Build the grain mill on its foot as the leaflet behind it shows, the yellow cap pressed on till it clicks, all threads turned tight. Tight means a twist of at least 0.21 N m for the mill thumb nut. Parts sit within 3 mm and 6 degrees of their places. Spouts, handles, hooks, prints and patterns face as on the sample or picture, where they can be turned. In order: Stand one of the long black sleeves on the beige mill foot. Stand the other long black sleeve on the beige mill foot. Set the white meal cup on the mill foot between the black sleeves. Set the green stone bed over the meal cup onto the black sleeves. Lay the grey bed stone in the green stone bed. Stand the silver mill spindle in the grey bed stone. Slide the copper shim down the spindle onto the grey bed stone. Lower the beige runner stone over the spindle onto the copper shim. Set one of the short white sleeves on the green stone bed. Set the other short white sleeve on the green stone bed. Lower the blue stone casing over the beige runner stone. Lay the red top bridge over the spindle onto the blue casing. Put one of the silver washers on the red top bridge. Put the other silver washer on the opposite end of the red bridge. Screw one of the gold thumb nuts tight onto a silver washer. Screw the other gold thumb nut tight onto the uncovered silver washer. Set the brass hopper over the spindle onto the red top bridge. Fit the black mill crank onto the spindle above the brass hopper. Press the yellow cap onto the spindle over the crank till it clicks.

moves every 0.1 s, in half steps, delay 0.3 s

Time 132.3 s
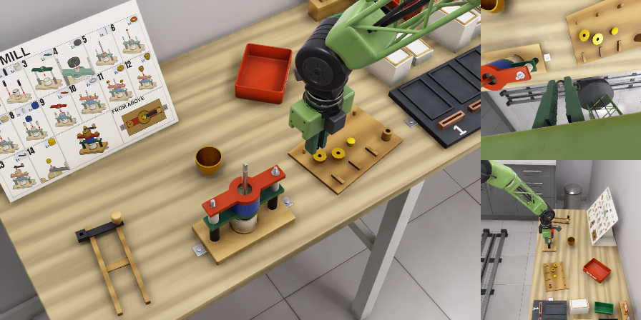C552 R530730437500600501578500563014e599583398

R412456446500504500500
R410462446500506502500
R408474446500506502500
R412504448500506500500
R421540453500506500500
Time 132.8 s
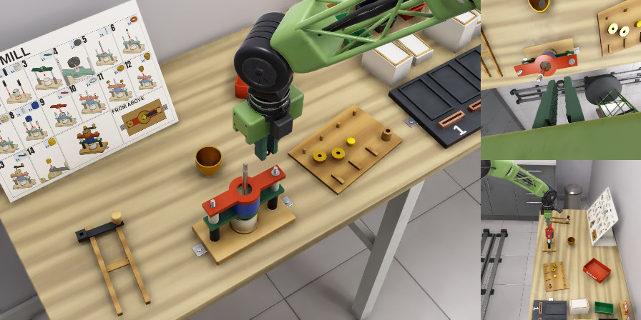C552 R505718423500600500581500559014e591585388

R444572468500506502500
R469584482
R487574493
R496552498
R502526500
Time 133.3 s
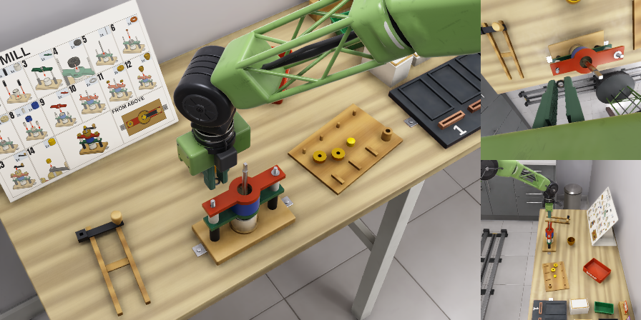C552 R488729413500600500584500555014e576598384

hold
hold
hold
hold
hold
hold
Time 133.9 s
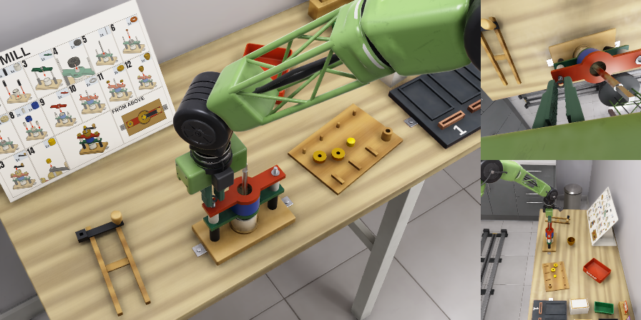C552 R487736413500600500584500555014e573601384

R500506500
R500512500
R498516500
R500516500
R500516500
R500516500
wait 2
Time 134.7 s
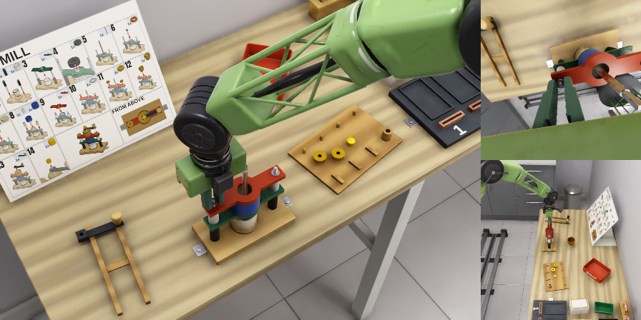C552 R487740413500600500584500555014e572603385

hold
hold
R500500500500500500510
R500498500500500500508
hold
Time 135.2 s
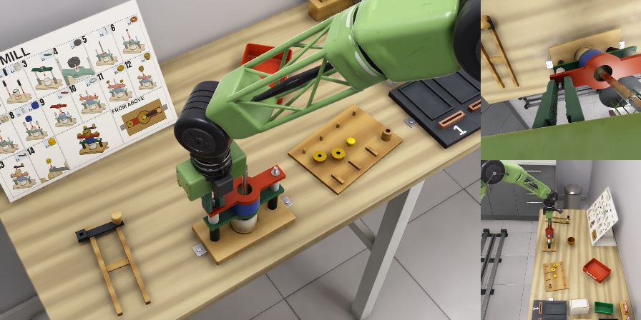C552 R487741413500600500584500555014e571603385

hold
hold
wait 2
R500484500
R500466500
R504440502500490500500
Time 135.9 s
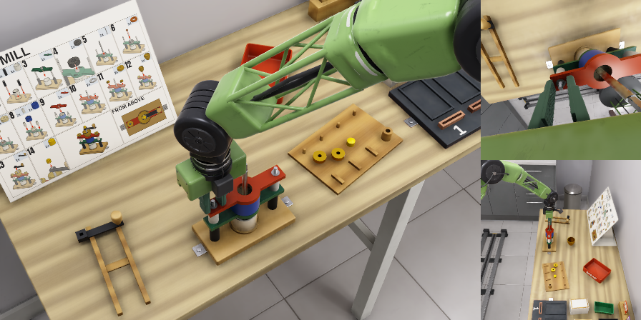C552 R487741413500600500584500555022e571603385

R506422506500480500504
R519410519500470500500
R534416532500462498504
R551442549500458498500
R566472562500460500500
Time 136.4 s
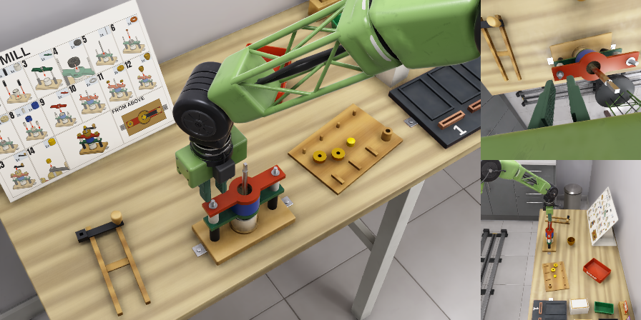C552 R488727414499600500578500563026e579595384

R573500569500464500500
R573518569500468500504
R571530567500472498500
R571534567500474498500
R571534565500474500500
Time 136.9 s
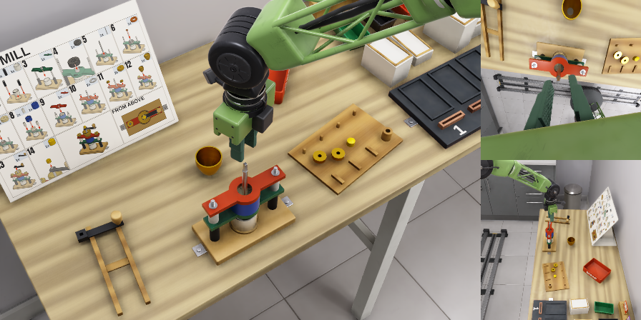C552 R504717429499600500550500587030e592586392

R571534565500474500504
R569540565500472500500
R565546564500472500500
R560556558500470498500
R556568552502470498504
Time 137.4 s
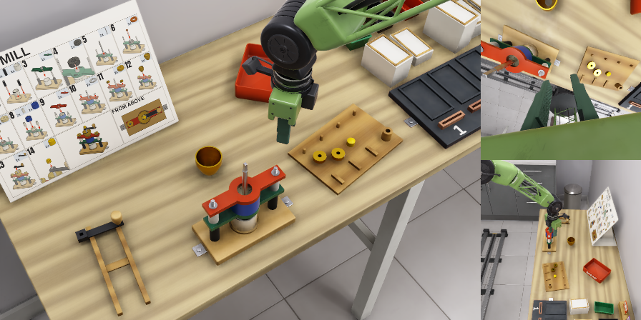C552 R524727446500600500526500596036e598586404

R545580543502468500500
R536586534500470500500
R524590522500478500500
R515586513500486500500
R506564506
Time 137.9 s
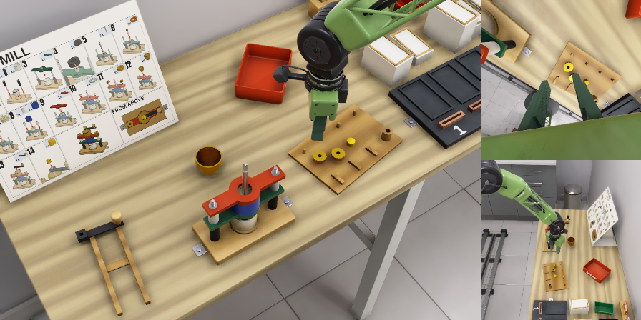C552 R539745460500600500497500600040e598594418

R502544504
R500522500
hold
hold
hold
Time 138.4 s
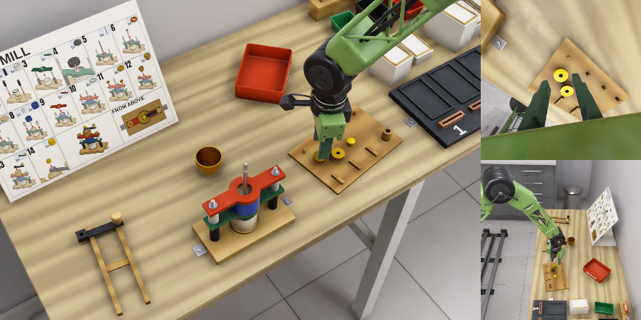C552 R542763463500600500489500599040e592603424

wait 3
R500514500
R500530500
R500538502
R500532500500500500491
R500520500
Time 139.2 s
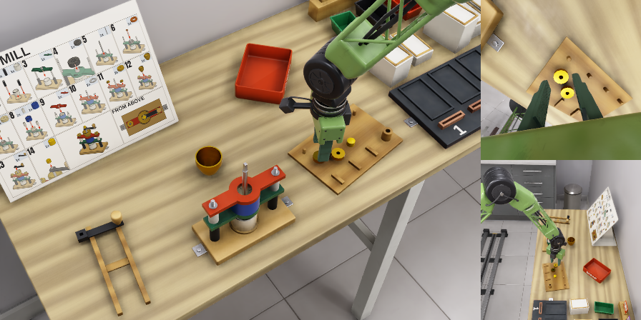C552 R542765463500600500489500599040e591605425

R500510500
hold
R500500500500500500497
hold
R500500500500500500491
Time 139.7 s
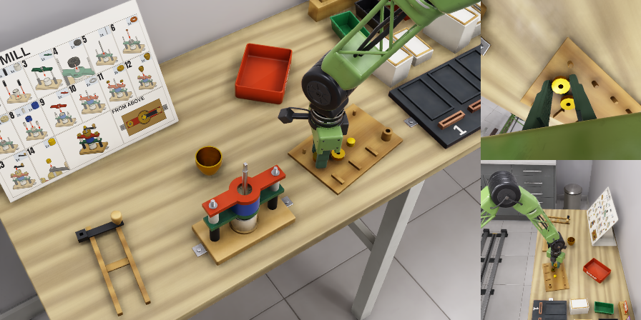C552 R542771463500600500489500599031e589608427

hold
hold
hold
R500500500500500500504
hold
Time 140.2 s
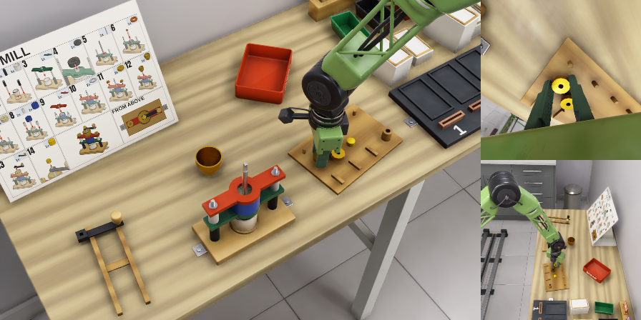C552 R542771463500600500489500599027e589608427

hold
hold
hold
R500486500500496500500
R500472500500488500500
R498460496500472500500
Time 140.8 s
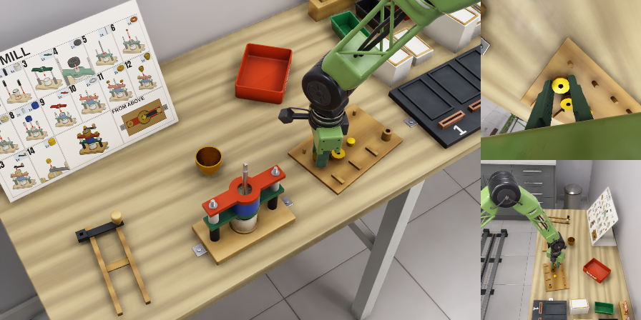C552 R542771463500600500489500599027e589608427

R493456492500456500500
R489454485500444500500
R483454479500440500500
R478458471500440500500
R474460468500440500500
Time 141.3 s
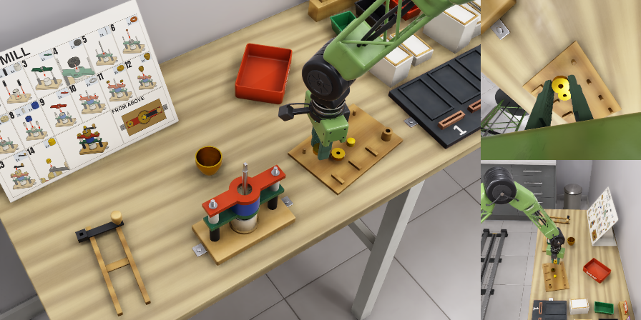C552 R540760461500600500459500591027e592602422

R472460466500440500500
R472462466500438500500
R472460466500438500500
R474462466500440500500
R471464464500440500500
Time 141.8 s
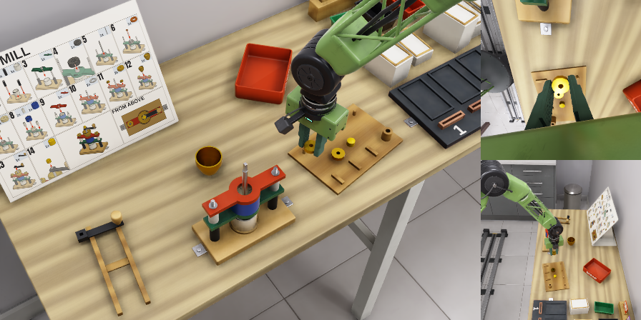C552 R533750453500600500416500554027e593595413

R471462464500440500500
R472460466500438500500
R472462466500438500500
R474462466498440500500
R473464464498440500500
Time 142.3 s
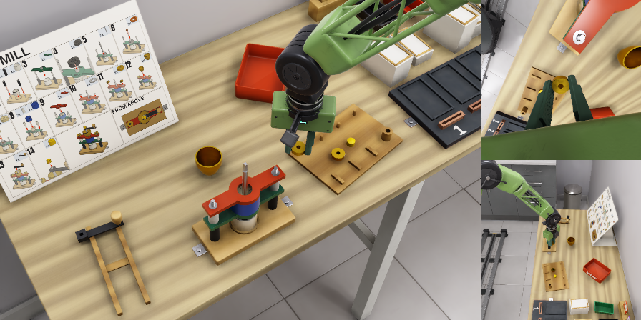C552 R526739443500600500400500499027e593590404

R472466468500440500500
R474472468500440500500
R478488473500444500500
R485506481500452500500
R491524489500472500500
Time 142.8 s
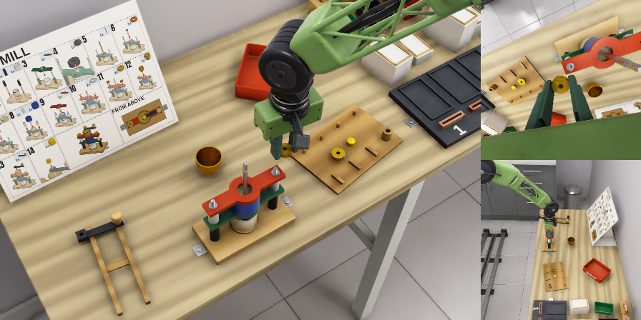C552 R518730434500600500417500444027e593587396

R496532494500490500500
R498522500
R500508500
hold
hold
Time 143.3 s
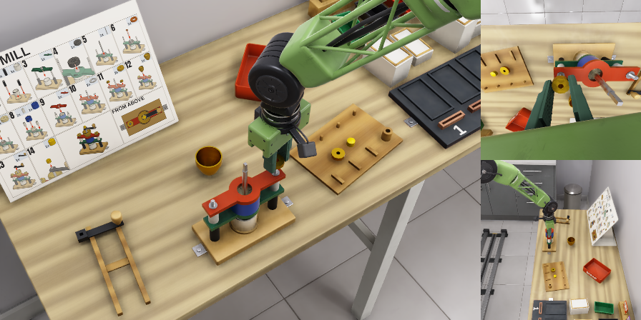C552 R516735431500600500432500427027e589590396

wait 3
R500506500
R500510500
R498514500
R500512500
R500514500
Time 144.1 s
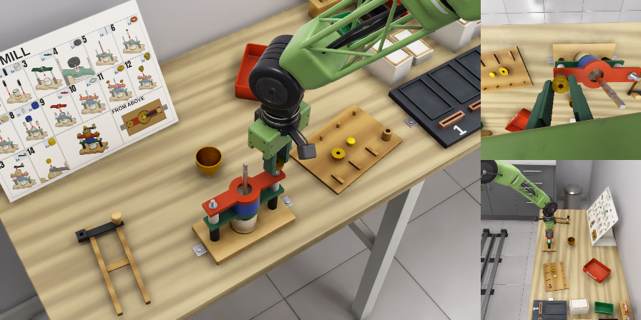C552 R516736431500600500432500427027e589590396

R500512500
R500508500
hold
hold
R500500500500534500490
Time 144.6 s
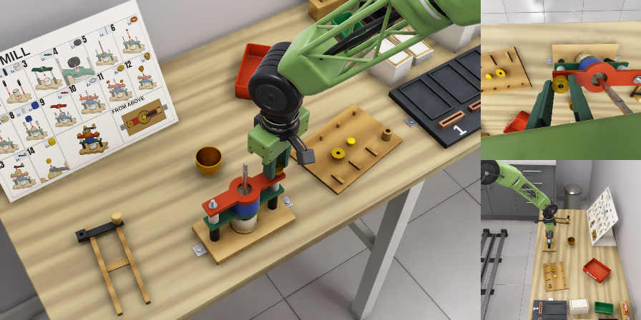C552 R516739431500600500432500427027e587592397

R500500500500568500500
R500500500500580500500
R500500500500582500500
R500500500500582500500
R500500500500582500500
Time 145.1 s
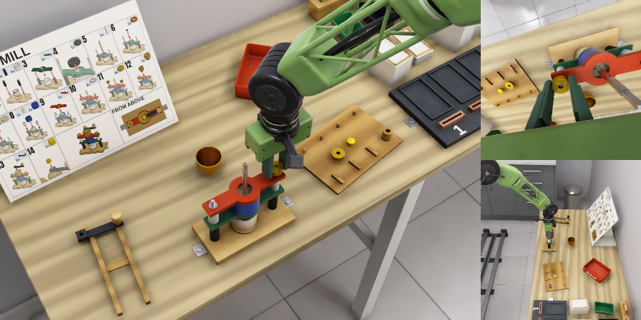C552 R516739432500600500409500459026e587592397

R500500500500582500500
R500500500502582500500
R500500500502582500500
R500500500500582500500
R500500500500582500500
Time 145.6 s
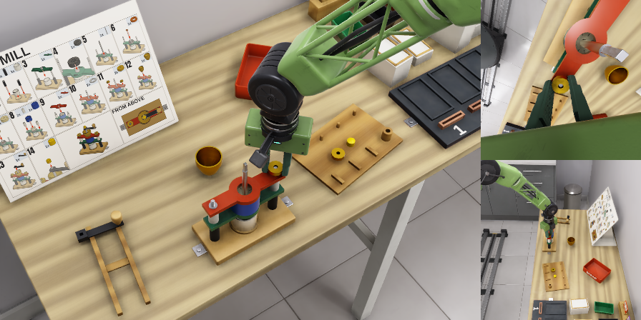C552 R516739432500600500406500535026e587592397

R500500500500582500500
R500500500500582500500
R500500500500582500500
R500500500500582500500
R500500500500582500500
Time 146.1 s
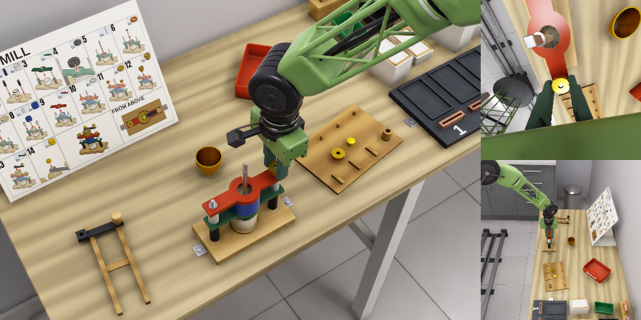C552 R516739431500600500457500590026e587592397

R500500500500582500500
R500500500502582500500
R500500500502580500500
R500500500500580500500
R500500500502582500500
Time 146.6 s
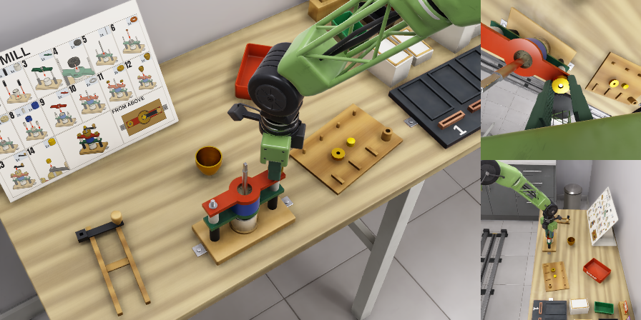C552 R516739431500600500532500595026e587592397

R500500502502582500500
R500500500500582500500
R500500500502582500500
R500500500502582500500
R500500500500582500500
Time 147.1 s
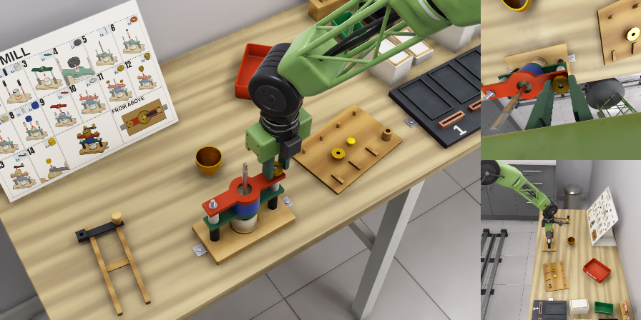C552 R516739431500600500589500546026e587592397

R500500502500582500500
R500498502500582500500
R500498500500582500500
R500498500502582500500
R500498500502582500500
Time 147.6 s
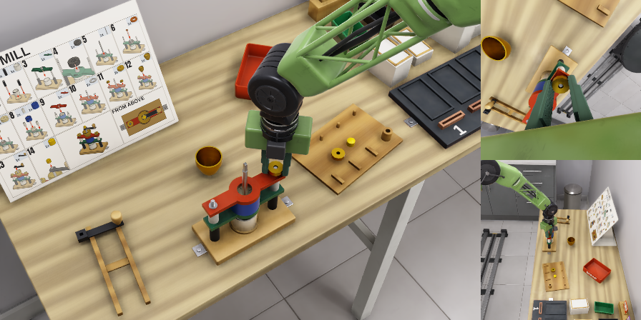C552 R516739431500600500596500471026e587592397

R500498500500582500500
R500498502500582500500
R500498502502582500500
R500498500502582500500
R500498500500582502500
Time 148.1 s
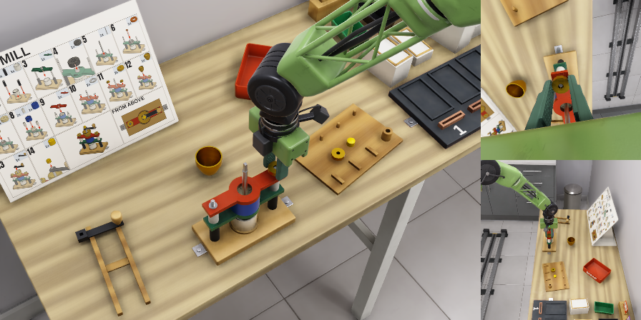C552 R516739431501600500548500412026e587592397

R500498500500570502500
R500498500502552500500
R500498500502530500500
R500498500500512500500
hold
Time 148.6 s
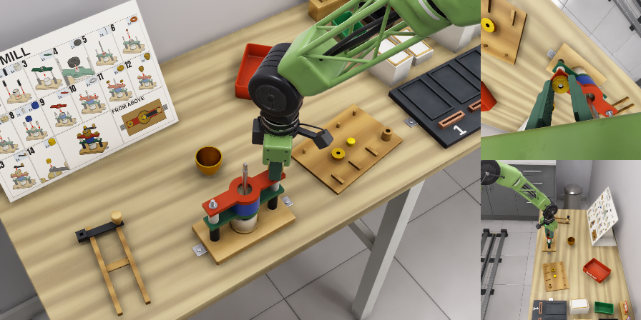C552 R516739431500600500483500401026e587592397

hold
R500498500500500500510
hold
hold
hold
R500502500500492500500
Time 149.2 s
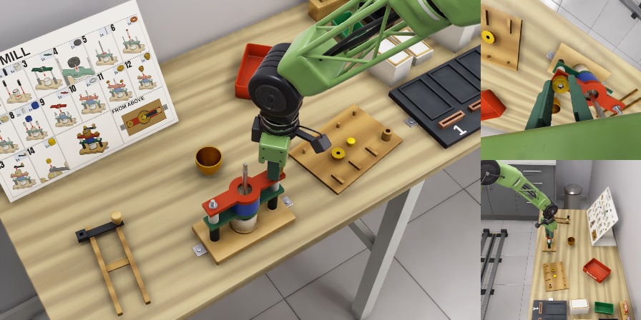C552 R516739431500600500478500403032e587592397

R500500500500464500500
R500500500500434500500
R500500500500422500500
R500500500500420500500
R500500500500420500500
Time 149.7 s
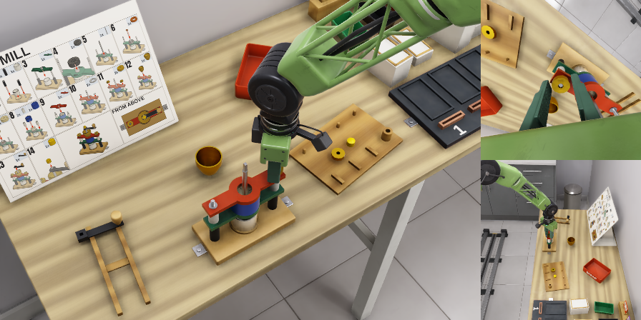C552 R516739431500600500496500400036e587592397

R502500500500420500500
R500500500500418500500
R500500500500418500500
R500500500500418500500
R500500500500416500500
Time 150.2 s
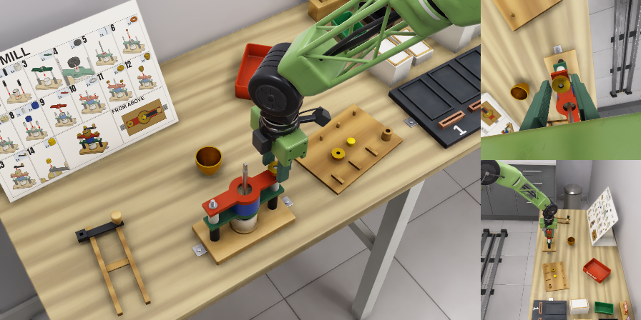C552 R516739431500600500566500425036e587592397

R500500500500416500500
R500500500500418498500
R500500500500418498500
R500500500500418500500
R500500500500416500500
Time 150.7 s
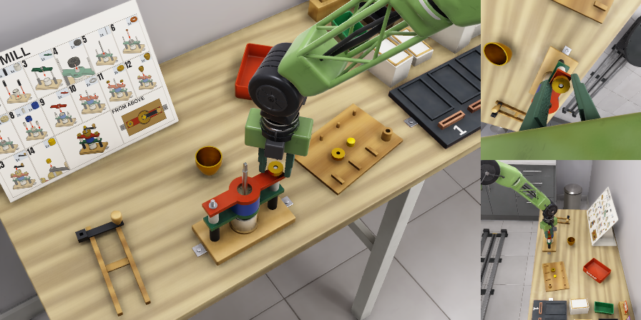C552 R516739431500600500600500493036e587592397

R500500500500416500500
R500500500500418500500
R500500500500418500500
R500500500500416500500
R500500500500416498500
